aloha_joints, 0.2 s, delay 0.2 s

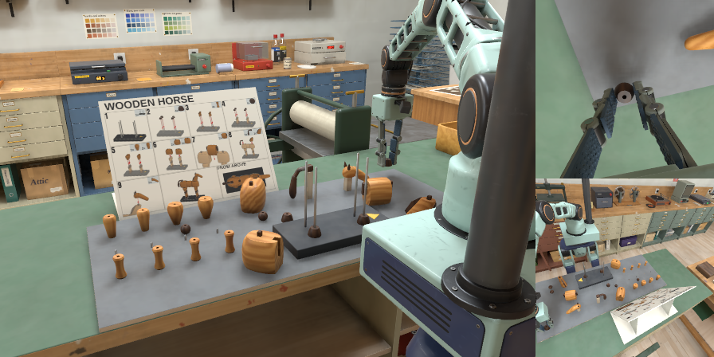R joints 32 63 11 55 -11 62 -22, 622 -302 64, 1 0 -100, 0 100 0, 27. Torso joints 429. Base. Camera -340 495 479, 85 -37 -37, -41 -91 -2
[0.555, 1.104, 0.184, 0.961, -0.186, 1.080, -0.389, 0.20, 0.429, 0.000, 0.000, 0.000]

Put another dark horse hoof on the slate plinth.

[0.537, 0.814, 0.191, 1.395, -0.169, 0.946, -0.310, 0.14, 0.430, 0.000, 0.000, 0.000]
